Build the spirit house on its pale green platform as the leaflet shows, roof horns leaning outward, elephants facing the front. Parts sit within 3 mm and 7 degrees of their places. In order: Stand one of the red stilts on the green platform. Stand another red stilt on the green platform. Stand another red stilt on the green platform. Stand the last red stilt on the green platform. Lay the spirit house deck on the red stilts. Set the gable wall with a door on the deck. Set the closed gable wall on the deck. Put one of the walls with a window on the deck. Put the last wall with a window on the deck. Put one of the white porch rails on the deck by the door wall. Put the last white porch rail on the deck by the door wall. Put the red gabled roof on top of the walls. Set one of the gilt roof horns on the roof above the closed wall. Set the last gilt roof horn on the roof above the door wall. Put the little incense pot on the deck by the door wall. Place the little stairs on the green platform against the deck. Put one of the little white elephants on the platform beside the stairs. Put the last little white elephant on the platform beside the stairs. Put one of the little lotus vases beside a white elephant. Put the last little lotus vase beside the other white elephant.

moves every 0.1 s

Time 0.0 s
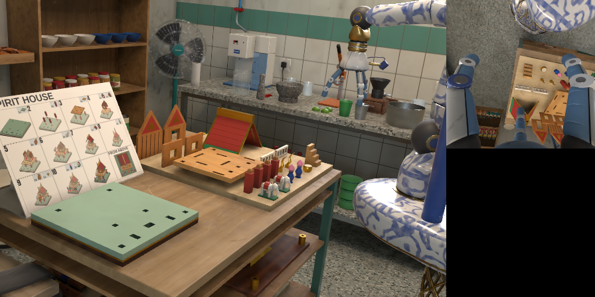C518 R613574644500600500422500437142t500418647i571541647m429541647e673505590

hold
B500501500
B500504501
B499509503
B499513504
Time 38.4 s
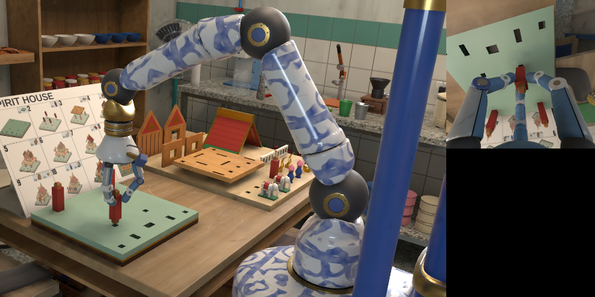C518 R452614501499600500403499475019t500482646i515509646m484508646e524517479

R500506500
R500506500i492493495m509495495
R500505500
R500505500
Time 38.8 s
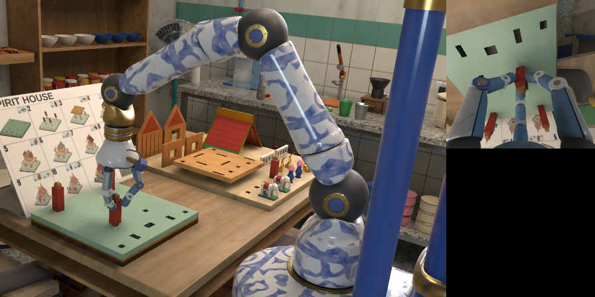C518 R452617501499600500403499475019t500482646i516508646m485509646e523518479

R500505500
R500504500
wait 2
Rt500506498i494495497m506495497
R500499500t500502499i498498499m502498499
Rt500499500i501500500m499500500
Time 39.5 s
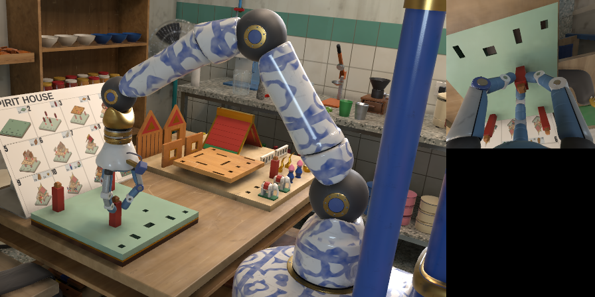C518 R452618501499600500403499475020t500481646i517508646m485509646e522518480

Rt500499500i501501500m499501500
Rt500498500i502501500m499501500
Rt500498500i502501500m498501500
Rt500497500i503501500m497501500
Ri502502500m497502500
R500498500t500498500i502502500m497502500
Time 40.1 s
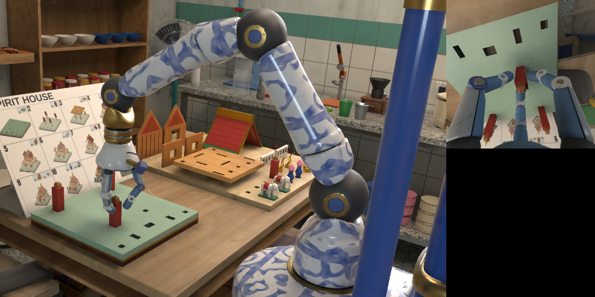C518 R452618501499600500403499475028t500477646i520511646m481511646e522518480

R500488500
R501477501t500499500
R506474505t500499500
R513476510
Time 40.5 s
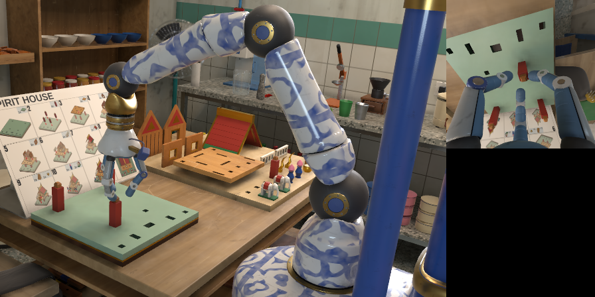C518 R454609502499600500403499475031t500476646i521512646m479512646e526516479

R525476519500499499500
R535476527
R543480534
R546486536
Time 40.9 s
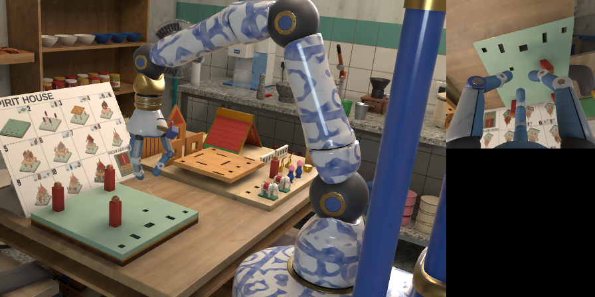C518 R466601512499600500403499474032t500476646i521512646m479512646e536511479

R546492539500501499500
R546496541
R545500542501501500500
R544501542501501500500
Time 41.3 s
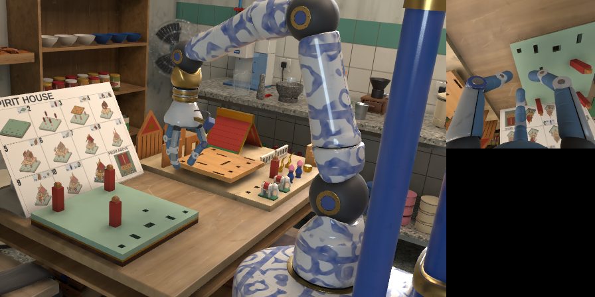C518 R488599531499600500403499476032t500476646i521512646m479512646e545508481

R544503543
R543504544500501499500
R544506545
R542506544501501499500
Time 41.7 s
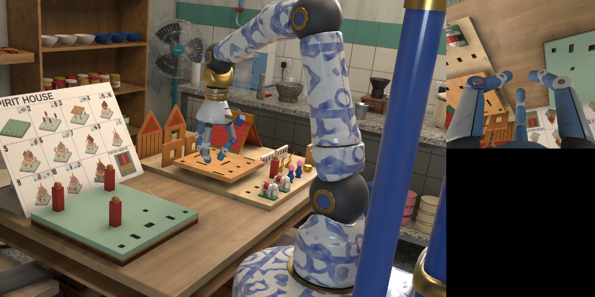C518 R506601550499600500403499477032t500476646i521512646m479512646e548509486

R542506545501502500500
R541507544
R542508545
R541508545501501499500
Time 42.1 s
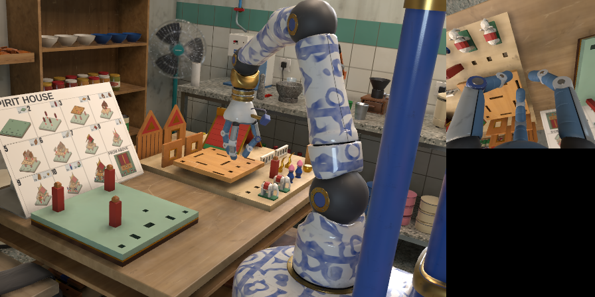C518 R523604569499600500402499478032t500476646i521512646m479512646e548512495

R541508545
R541508545
R541509545
R540509545
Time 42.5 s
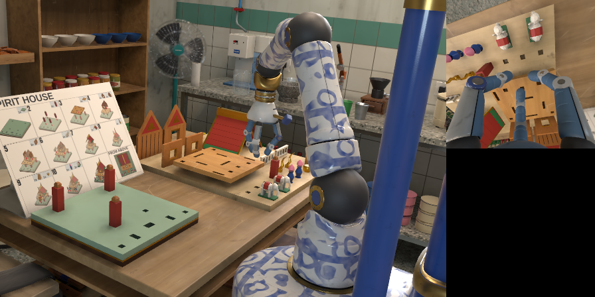C518 R540608588499600500402499479032t500476646i521512646m479512646e549518509

R538509543
R535510540
R526512529
R515514518
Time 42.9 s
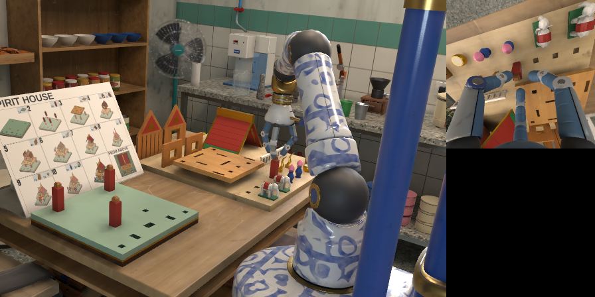C518 R553613602500600500402499479032t500476646i521512646m479512646e553528523

R505510508
R501506503
R500502500
hold
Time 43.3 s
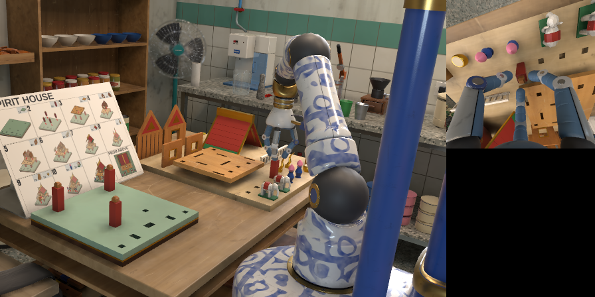C518 R554615604500600500402500479032t500476646i521512646m479512646e554530525

hold
hold
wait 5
R499505500500501500500
R499511500
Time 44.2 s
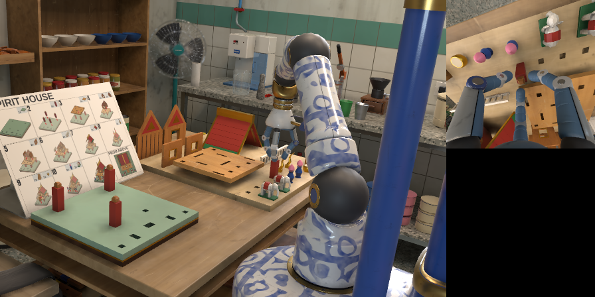C518 R554616604500600501402500480032t500476646i521512646m479512646e553530525

R500514500
R500514500
R500509500
hold
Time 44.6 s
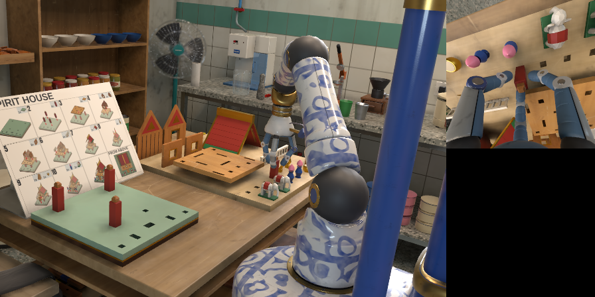C518 R554621604500600500402500480032t500476646i521512646m479512646e553531527

hold
Rt500502500i498499500m501499500
Rt500505500i496498500m503498500
hold
Rt500505500i496498500m503498500
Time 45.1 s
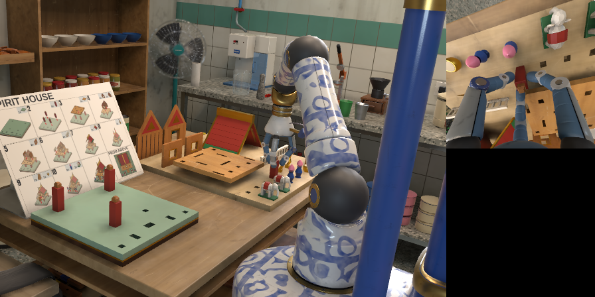C518 R554621604500600501402500480024t500480646i518510646m482510646e553531527

Rt500505500i496498500m503498500
Rt500505500i496498500m503498500
Rt500501500i499500500m501500500
Rt500503498i495497498m505498498
Rt500507496i491494495m509495495
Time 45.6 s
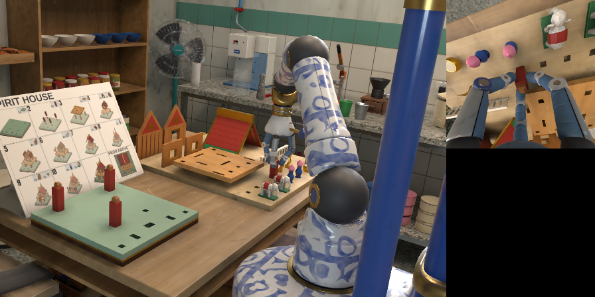C518 R554621604500600501402500480021t500482647i516510647m483510647e553531527

Rt500509495i489493494m511493494
Rt500508496m510494495
hold
hold
R500493500
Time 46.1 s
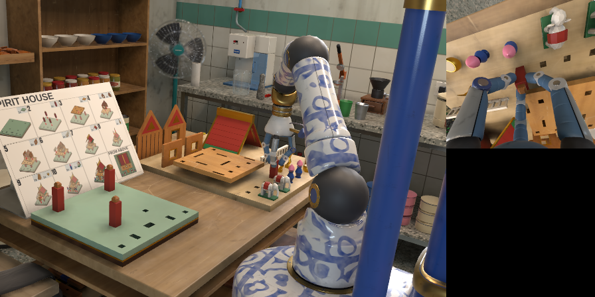C518 R554621604500600500402500480019t500483646i515509646m484510646e553531527

R500487500e497497497
R499484498
R497485496
R490487487
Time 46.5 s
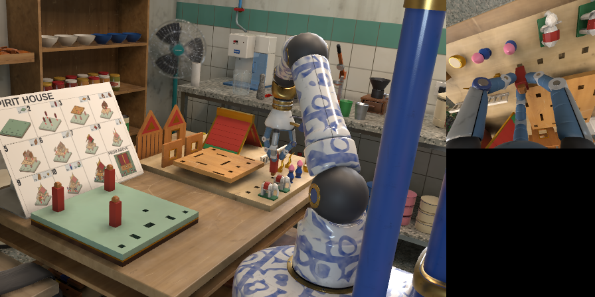C518 R553615603500600501402500480019t500483646i515509646m484510646e552529525

R482489477
R472490465
R466490458
R462489454m509493496
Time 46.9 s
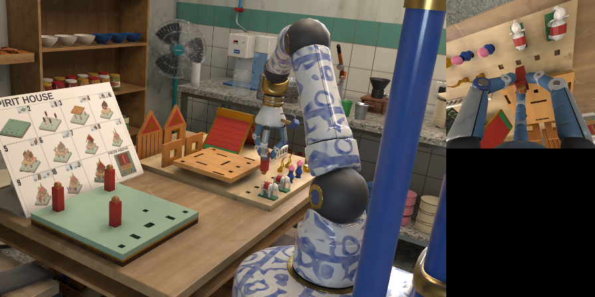C518 R543611590500600501402500480019t500483646i515509646m484510646e549520513

R462489454
R461490454
R460490454499499500500
R458491455
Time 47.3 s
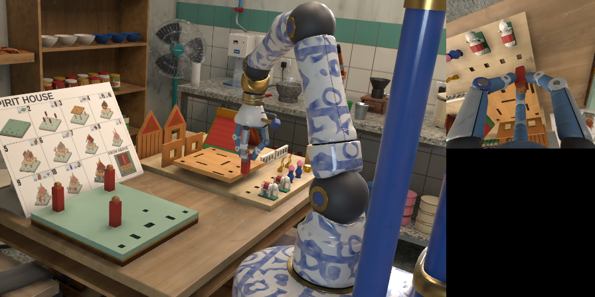C518 R527607570500600501402500479019t500483646i515509646m484509646e548512498

R457492458
R455494460
R453496462499499501500
R452499464
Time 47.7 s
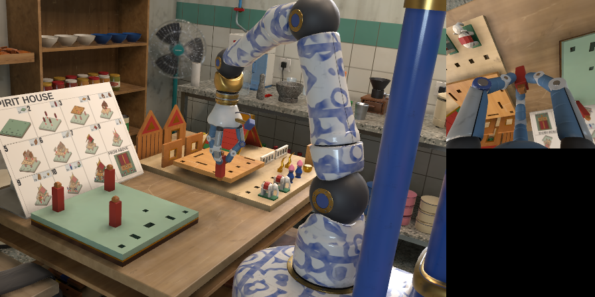C518 R508604553500600501402500479019t500483646i515509646m484509646e547509488

R451500465499499500500
R449502465
R450504466
R450505465
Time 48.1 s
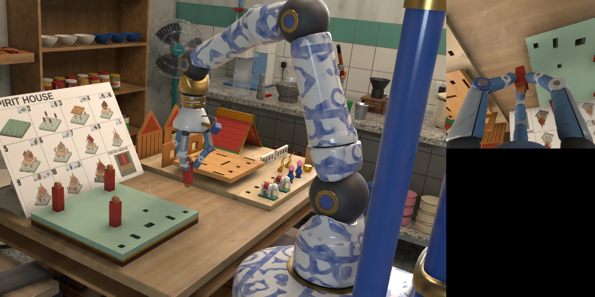C518 R488605538500600501402500478019t500483646i515509646m484509646e541510486

R452506466
R457507470
R465507475
R477509483
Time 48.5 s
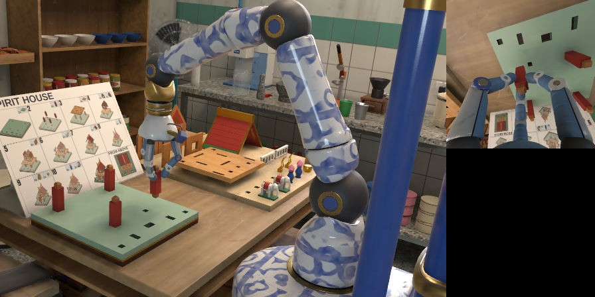C518 R470608525500600501402500478019t500483646i515509646m484509646e533513485

R487512490
R494510497
R499506499
hold
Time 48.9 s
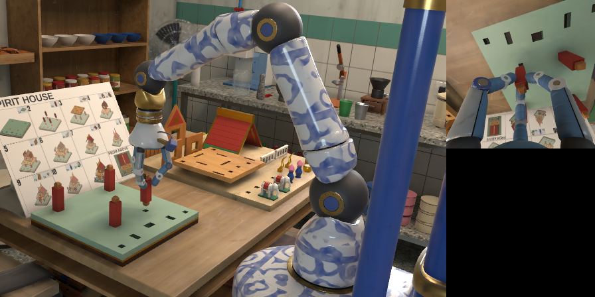C518 R466612523500600500402500478019t500483646i515509646m484509646e530515485

Ri491493495m509493495
R500500500
hold
hold
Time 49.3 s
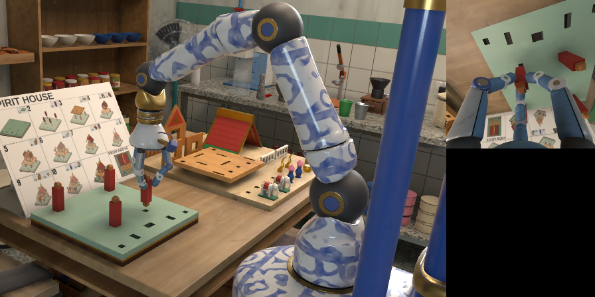C518 R466612523499600500403500478019t500482646i515508646m484509646e530515485

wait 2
R500501500500500501500
R500503500500501501500
R501504500500502501500
R501505500500503502500
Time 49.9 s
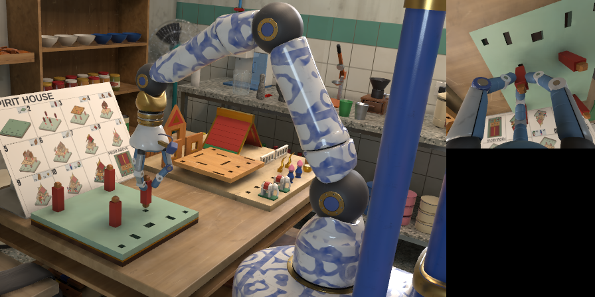C518 R467613523498600500402499479019t500482646i515508646m484509646e530515485

R501504500
R501504500
R500505500
R500505500
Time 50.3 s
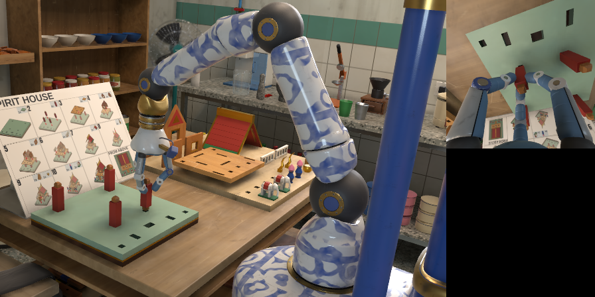C518 R467615523497600500402497481019t500482646i515508646m484509646e530515485

R500504500
R500504500
R500505500
R500505500
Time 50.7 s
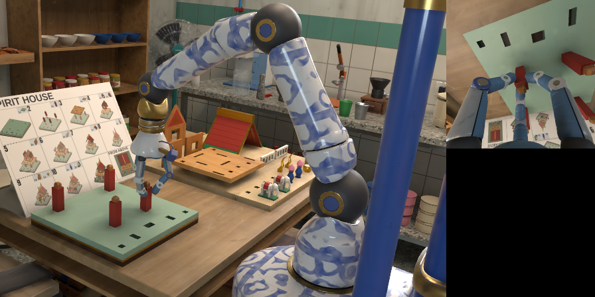C518 R467617523497600500402497481019t500482646i515508646m484509646e530515486

R500503500
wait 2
Rt500506498i493495497m507494497
R500499500t500502499i498498499m502498499
Rt500499500i501500500m499500500
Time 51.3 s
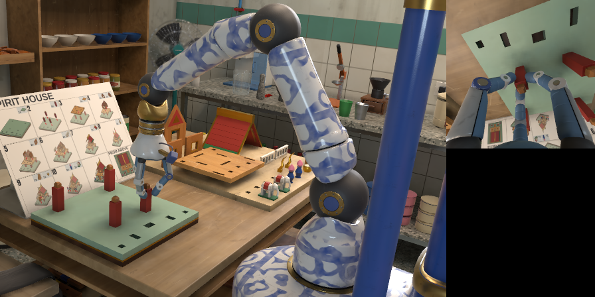C518 R467618523497600501402497481020t500481647i516508646m484509646e529515486

Rt500499500i501501500m499501500
Rt500499500i502501500m498501500
Rt500498500i502501500m498501500
Rt500496500i503502500m497502500
Ri503502500
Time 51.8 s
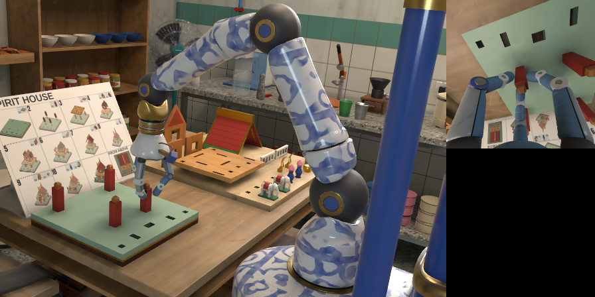C518 R467618523497600501402497481027t500478647i519510646m481511646e529515486

hold
Rt500499500
R500495500t500499500i501501500e498496497
R500488500e498488497
R500480499e499480498
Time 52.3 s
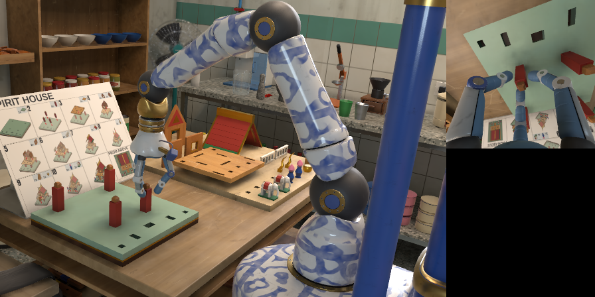C518 R467616523497600501402497481031t500476647i521512646m479512646e529513485

R500475500500501500500e501477499
R500472500e502477499
R500475500e502478500
R500479500e500479500
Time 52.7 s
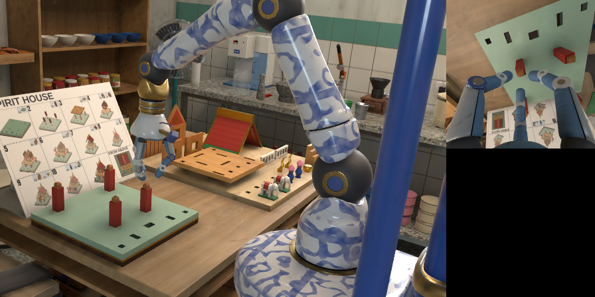C518 R467605523497600501402497482032t500476647i521512646m479512646e530504485

R500480500e499479500
R500479500e500479500
R501479500e500479500
R500481500e499479500
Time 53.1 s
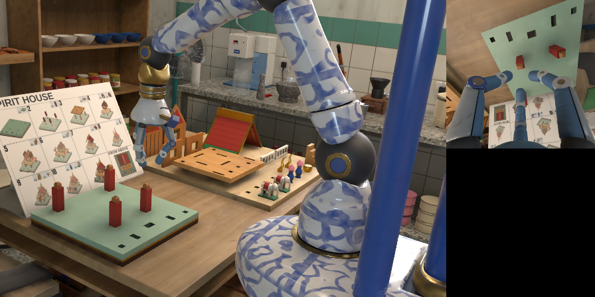C518 R467596523497600501402497482032t500476647i521512646m479512646e530495485

R500487500e497482501
hold
hold
hold
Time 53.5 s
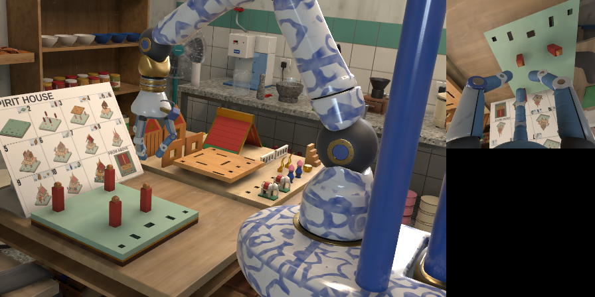C518 R467593523497600501402497481032t500476647i521512646m479512646e529490485

hold
hold
hold
B496496500
B490489500
